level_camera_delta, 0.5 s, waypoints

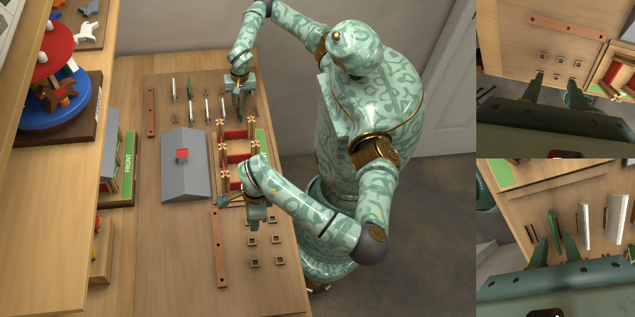R 2 1113 1107, 0 100 0, -99 0 -11, 30. L 37 988 544, -1 100 0, -11 0 99, 46. Base. Camera 1193, 0 80 60, 100 0 0

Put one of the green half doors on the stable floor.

R500524500500500500500 L500500500
